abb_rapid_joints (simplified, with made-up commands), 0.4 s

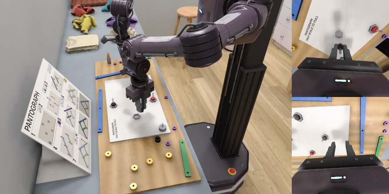R joints 96 29 -110 97 -72 3 154, 477 -115 905, 1 0 -100, 6 -100 0, 33. L joints 92 41 -112 104 -69 -3 95, 446 174 868, 0 0 -100, -85 -53 0, 18. Torso joints 752. Base. Camera 540 924 1541, -12 -77 -63, -98 18 -3
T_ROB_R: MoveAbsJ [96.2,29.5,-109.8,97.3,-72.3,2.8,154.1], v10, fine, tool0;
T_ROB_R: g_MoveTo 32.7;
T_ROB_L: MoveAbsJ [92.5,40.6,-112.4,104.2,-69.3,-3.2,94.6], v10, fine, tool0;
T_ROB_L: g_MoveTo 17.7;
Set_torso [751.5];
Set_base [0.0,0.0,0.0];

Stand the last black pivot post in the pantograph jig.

T_ROB_R: MoveAbsJ [99.2,47.4,-113.6,110.6,-72.1,-0.2,146.7], v300, fine, tool0;
T_ROB_L: MoveAbsJ [88.1,34.3,-113.2,95.7,-65.8,-4.2,91.1], v150, fine, tool0;
T_ROB_L: g_MoveTo 0.0;
Set_base [-0.2,-0.1,0.0];
